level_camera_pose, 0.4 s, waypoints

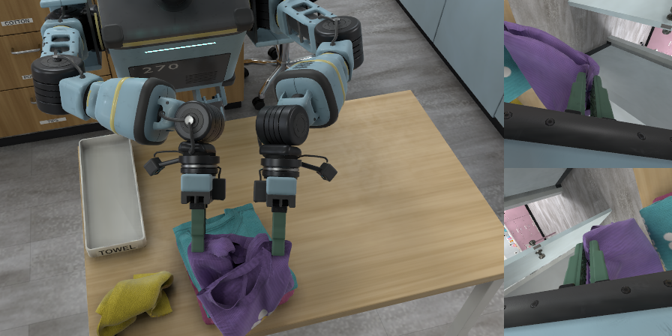R -85 786 521, -1 67 -74, 2 74 67, 7. L 51 786 515, -3 67 -74, -2 -74 -67, 8. Base. Camera 1828, 1 75 66, 100 -1 0
R479696380499567426502574567007 L513696379497567426498426433008 B500500500

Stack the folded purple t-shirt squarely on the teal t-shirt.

R474720400516573434483568571007 L507720407514573434516432428005
